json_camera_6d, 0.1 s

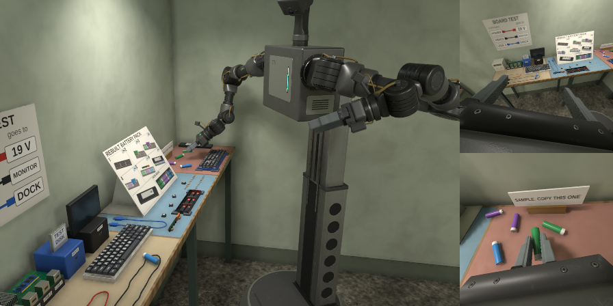R -236 -22 2086, -78 61 12, -9 -31 94, 17. L 226 -68 949, -89 31 33, 36 3 93, 110. Base. Camera 703, 0 -95 -31
{"right": {"position": [-0.236, -0.022, 2.086], "rotation": [-0.614, -0.729, -0.303, -0.094, -0.314, 0.945], "gripper": 0.017}, "left": {"position": [0.226, -0.068, 0.949], "rotation": [-0.279, -0.950, 0.139, 0.360, 0.030, 0.933], "gripper": 0.110}, "base": [0.000, 0.000, 0.000]}

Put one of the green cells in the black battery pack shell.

{"right": {"position": [-0.229, -0.001, 2.024], "rotation": [-0.597, -0.699, -0.394, -0.249, -0.306, 0.919], "gripper": 0.000}, "left": {"position": [0.227, -0.068, 0.949], "rotation": [-0.279, -0.950, 0.139, 0.360, 0.031, 0.933], "gripper": 0.110}, "base": [0.000, 0.000, 0.000]}
